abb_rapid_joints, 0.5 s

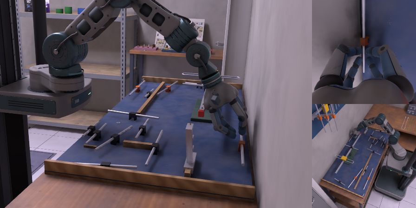R joints 40 -39 39 94 -1 17 -136, 745 -110 62, 50 1 -87, -62 70 -35, 22, tips 0 -20 157, 20 0 157, 0 20 157, -20 0 158. Torso joints 583. Base. Camera 714 -1145 445, -20 93 -29, 97 22 3
MoveAbsJ [40.2,-39.4,38.9,93.8,-0.8,17.2,-136.1], vmax, fine, tool0;
g_MoveTo 21.5;
Set_thumb [0.0,-20.5,157.1];
Set_index [20.0,0.0,157.3];
Set_middle [0.0,20.1,157.3];
Set_ring [-20.0,0.0,157.6];
Set_torso [582.9];
Set_base [0.0,0.0,0.0];

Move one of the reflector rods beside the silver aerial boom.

MoveAbsJ [38.8,-37.6,44.2,90.1,-0.9,15.5,-136.6], vmax, fine, tool0;
g_MoveTo 21.8;
Set_index [20.9,0.0,157.4];
Set_middle [0.0,21.0,157.5];
Set_ring [-20.5,0.0,157.6];
